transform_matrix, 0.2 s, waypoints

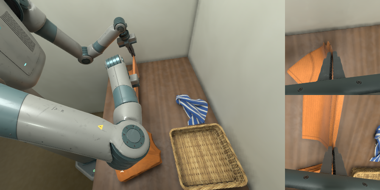R 460 -72 177, 15 -3 -99, 97 -20 15, 4. L 548 353 180, 19 17 -97, 97 -20 15, 5. Base. Camera 457 -519 764, 7 61 -79, 96 -27 -12
right matrix: 0.204 0.968 0.148 0.460 0.979 -0.201 -0.034 -0.072 -0.003 0.152 -0.988 0.177; gripper: 0.004
left matrix: 0.168 0.968 0.188 0.548 0.964 -0.201 0.174 0.353 0.206 0.152 -0.967 0.180; gripper: 0.005
base: 0.000 0.000 0.000

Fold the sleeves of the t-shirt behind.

right matrix: 0.204 0.973 0.111 0.482 0.979 -0.203 -0.026 -0.077 -0.002 0.114 -0.993 0.158; gripper: 0.006
left matrix: 0.176 0.973 0.153 0.570 0.962 -0.202 0.182 0.348 0.208 0.115 -0.971 0.162; gripper: 0.006
